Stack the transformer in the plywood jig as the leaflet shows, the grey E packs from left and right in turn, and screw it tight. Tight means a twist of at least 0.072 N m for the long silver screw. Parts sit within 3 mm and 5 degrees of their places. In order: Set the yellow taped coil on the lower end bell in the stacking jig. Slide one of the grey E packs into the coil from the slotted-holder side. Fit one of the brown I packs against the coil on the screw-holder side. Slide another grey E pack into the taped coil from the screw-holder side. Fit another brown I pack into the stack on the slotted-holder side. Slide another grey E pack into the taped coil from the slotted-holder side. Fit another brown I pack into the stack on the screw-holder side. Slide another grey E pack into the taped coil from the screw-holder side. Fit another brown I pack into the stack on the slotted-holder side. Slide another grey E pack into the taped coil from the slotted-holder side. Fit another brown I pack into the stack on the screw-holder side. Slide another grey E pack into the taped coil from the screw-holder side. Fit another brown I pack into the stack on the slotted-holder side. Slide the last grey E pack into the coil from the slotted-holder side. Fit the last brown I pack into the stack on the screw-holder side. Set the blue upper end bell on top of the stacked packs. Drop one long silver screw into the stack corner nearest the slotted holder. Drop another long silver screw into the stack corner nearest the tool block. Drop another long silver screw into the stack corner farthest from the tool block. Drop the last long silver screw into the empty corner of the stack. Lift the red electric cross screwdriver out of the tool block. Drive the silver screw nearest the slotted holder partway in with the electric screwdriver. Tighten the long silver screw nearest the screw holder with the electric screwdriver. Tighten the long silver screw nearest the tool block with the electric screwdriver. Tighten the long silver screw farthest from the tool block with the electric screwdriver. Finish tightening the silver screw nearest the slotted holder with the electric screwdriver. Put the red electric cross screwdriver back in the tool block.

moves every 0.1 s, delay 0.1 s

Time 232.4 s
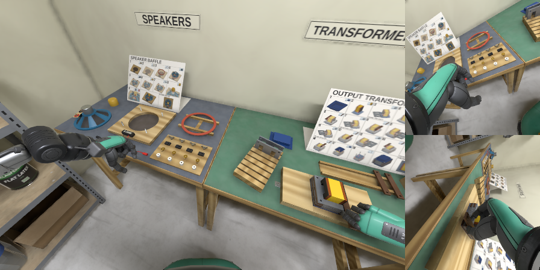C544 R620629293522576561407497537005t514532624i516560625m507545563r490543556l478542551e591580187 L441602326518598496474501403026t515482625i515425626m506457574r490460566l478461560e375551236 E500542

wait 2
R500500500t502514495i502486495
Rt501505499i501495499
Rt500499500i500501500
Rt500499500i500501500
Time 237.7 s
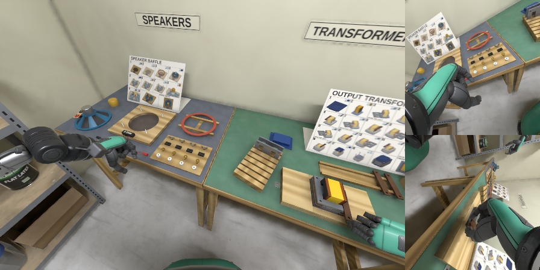C544 R622629286516577562403501524014t515526624i515568626m506543574r490540566l479539560e591580188 L441602326518598496474501403026t515482625i515425626m506457574r490460566l478461560e375551236 E500542

R502500505
R502500505
R502500506
R502499506
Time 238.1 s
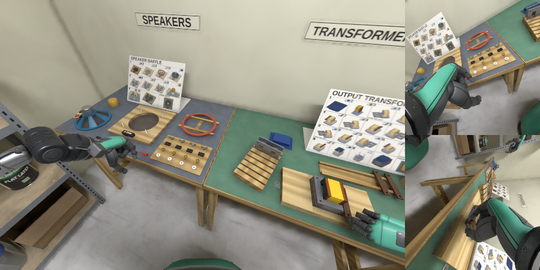C544 R623629288516577562403501524014t515526624i515568626m506543574r490540566l479539560e592581190 L441602326518598496474501403026t515482625i515425626m506457574r490460566l478461560e375551236 E500542

R502499505
R502500505
R501500504
R501500503
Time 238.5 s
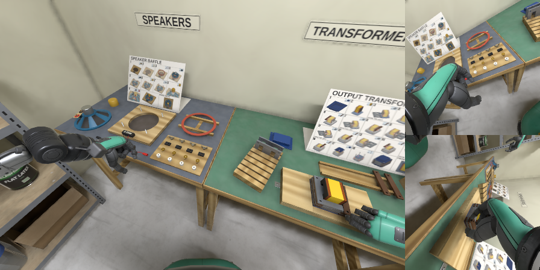C544 R624629291516577562403501524014t515526624i515568626m506543574r490540566l479539560e594581191 L441602326518598496474501403026t515482625i515425626m506457574r490460566l478461560e375551236 E500542

R501500503
hold
hold
hold
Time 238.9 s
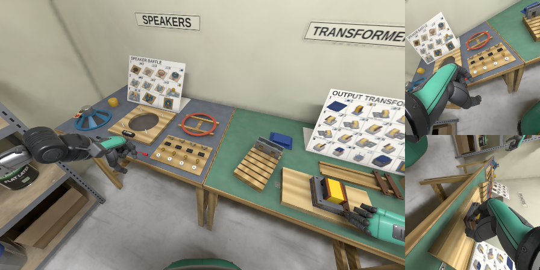C544 R624629291516577562403501524014t515526624i515568626m506543574r490540566l479539560e594581192 L441602326518598496474501403026t515482625i515425626m506457574r490460566l478461560e375551236 E500542

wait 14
R500499499t500494500i500505500
R499498498t500492500i500507500
R498494495
R497490493t500497500
R497485493
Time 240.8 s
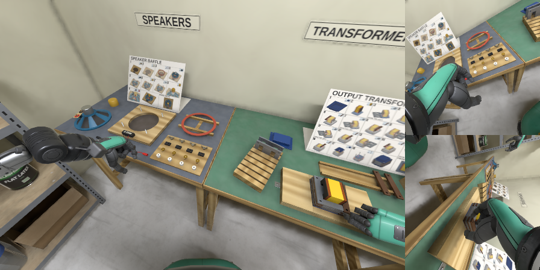C544 R624628290516577562403501524025t515519624i515574626m506543574r490540566l479539560e593580190 L441602326518598496474501403026t515482625i515425626m506457574r490460566l478461560e375551236 E500542

R497483493
R498485495500499500500
R499490497
hold
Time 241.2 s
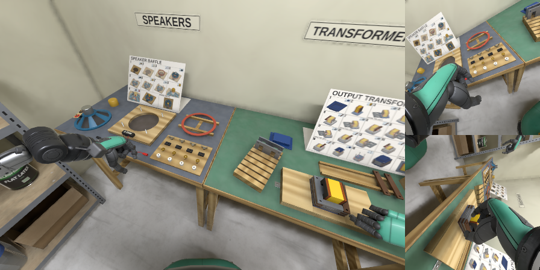C544 R623621288516577562403501524025t515518624i515575626m506543574r490540566l479539560e592579188 L441602326518598496474501403026t515482625i515425626m506457574r490460566l478461560e375551236 E500542

R500499500
hold
hold
R500497500 L500497500
R500490500e493502505 L500490500e501496499
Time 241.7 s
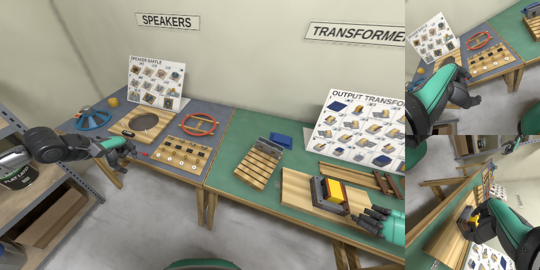C544 R623620287516577562403501524025t515518624i515575626m506543574r490540566l479539560e592578188 L441602326518598496474501403026t515482625i515425626m506457574r490460566l478461560e375551236 E500542

R500482500e488500508 L500482500e502490497
R500476500e489493508 L500475500e502483497
R500475500500500500500e493489507 L499475499e502482498
R500477500e494487505 L500477499e502482499
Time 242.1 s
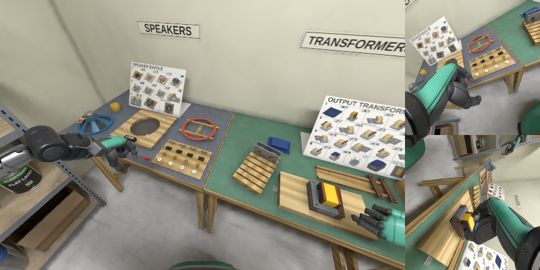C543 R623620289516576562403501524025t515518624i515575626m506543574r490540566l479539560e588586193 L441601328518598496474501403026t515482625i515425626m506457574r490460566l478461560e376554237 E500542

R500482500e495486505 L500482500e502484499
R500490500e495490504 L500490501e502489499
Re496497503
L500502500
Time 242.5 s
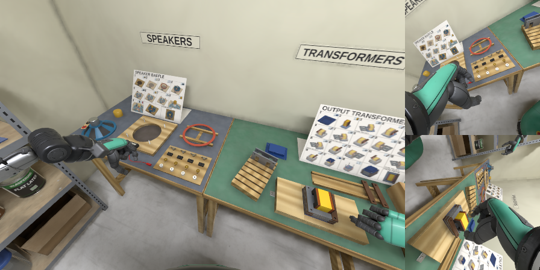C542 R623622290516576562403501524025t515518624i515575626m506543574r490540566l479539560e586589196 L441603329518598496474501404026t515482625i515425626m506457574r490460566l478461560e377556238 E500542

hold
hold
hold
R496497504499501500500
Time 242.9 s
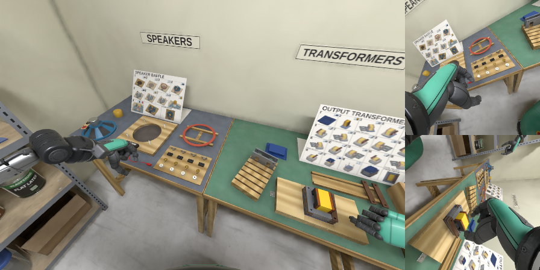C542 R623622290516576562403501524025t515518624i515575626m506543574r490540566l479539560e586589196 L441603329518598496474501403026t515482625i515425626m506457574r490460566l478461560e377556238 E500542

R492494510498503501500
R485489518496505501500 L500499500
R477485526495507502500
R471482533494509502500
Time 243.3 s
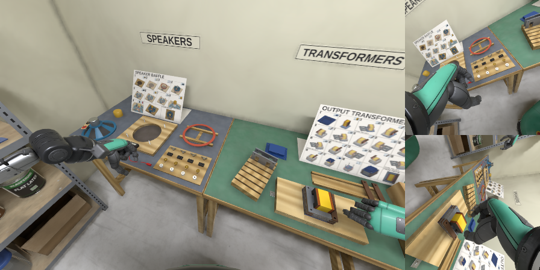C542 R617618298519580557405501531025t515518624i515575626m506543574r490540566l479539560e587589198 L441603329518598496474501403026t515482625i515425626m506457574r490460566l478461560e377556238 E500542

R468480538493510501500
R466480540494511500500
R465482540496511500500
R463486540498511499500e508509531
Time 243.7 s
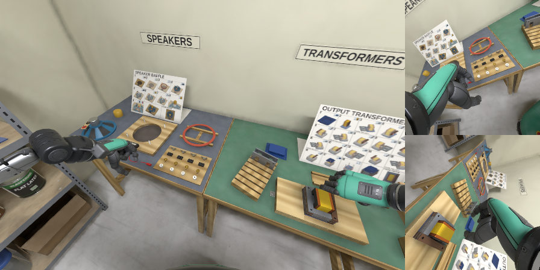C542 R602610314526584547411503545025t515518624i515575626m506543574r490540566l479539560e593591207 L441603329518598496474501403026t515482625i515425626m506457574r490460566l478461560e377556238 E500542

R463491540499511497500e504510534
R464499539502511495500e497511532
R465507539505510493500e489513528
R467518537508508492500
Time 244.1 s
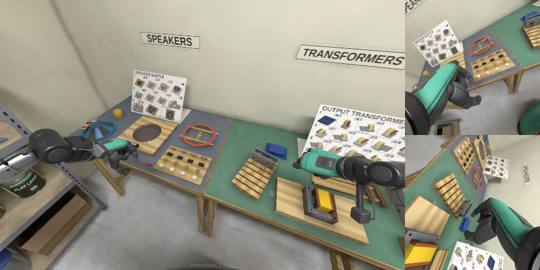C542 R587609331539581543419508559025t515518624i515575626m506543574r490540566l479539560e593596221 L441603329518598496474501403026t515482625i515425626m506457574r490460566l478461560e377556238 E500542

R470527535510506492500
R474536533511503494500
R478541531511501495500
R481544530510500496500
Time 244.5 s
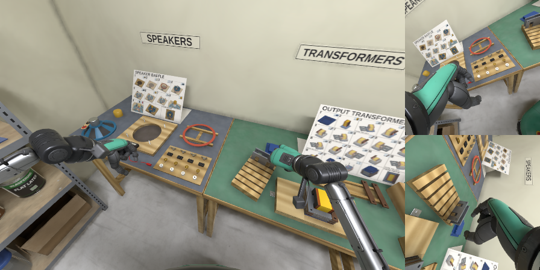C542 R577622346549570552424506564025t515518624i515575626m506543574r490540566l479539560e583601226 L441603329518598496474501403026t515482625i515425626m506457574r490460566l478461560e377556238 E500542

R484544529509499497500e475509511
R486541526507499498500
R488536522506499499500
R492526516504498499500
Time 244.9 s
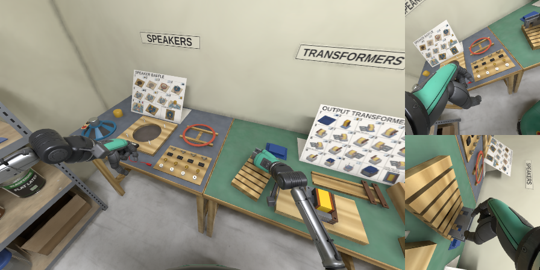C542 R571638357551562560424501564025t515518624i515575626m506543574r490540566l479539560e574604232 L441603329518598496474501403026t515482625i515425626m506457574r490460566l478461560e377556238 E500542

R495517509502498500500
R499509503
hold
hold
